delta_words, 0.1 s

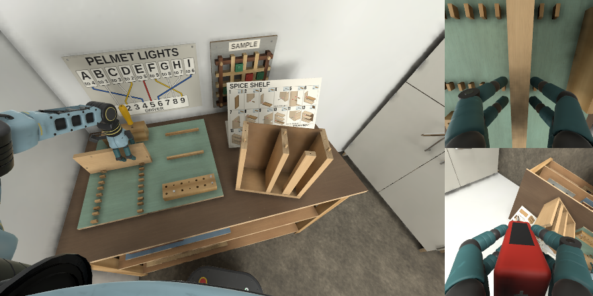R 438 188 179, 8 78 62, -72 48 -50, 33, tips 20 -23 130, 19 26 130, -19 23 130, -19 -25 131. L -389 604 443, -1 100 0, -23 0 97, 34, tips 19 25 131, 19 -25 131, -19 -25 131, -19 25 131. Base. Head 8 52. Camera 696, 0 79 61, 100 0 0

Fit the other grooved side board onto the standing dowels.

R up 1 tipaway 0 close 15t499536481i501446454m501449460r501555455 L right 0 close 10t500495500i500505500m500505500r500495500 B500500500
